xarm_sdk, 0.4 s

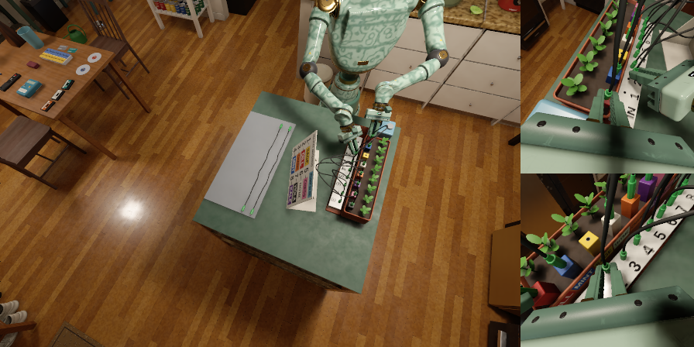R 660 -115 963, 63 33 -70, 45 -89 -1, 12. L 591 -25 1004, 69 -18 -70, -25 -97 0, 12. Base. Camera 1285 -524 2093, -42 -7 -90, 2 100 -9
right.set_servo_cartesian([660.3, -114.7, 962.6, -179.0, -45.5, 26.1])
right.set_gripper_position(96)
left.set_servo_cartesian([590.6, -24.6, 1004.4, -179.8, -45.4, -14.8])
left.set_gripper_position(93)
base.move(0.0, 0.0, 0.0)

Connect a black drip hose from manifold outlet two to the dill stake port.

right.set_servo_cartesian([659.2, -114.6, 956.1, -179.0, -45.5, 26.1])
right.set_gripper_position(2)
left.set_servo_cartesian([590.5, -24.0, 1002.9, -180.1, -44.6, -14.5])
left.set_gripper_position(0)
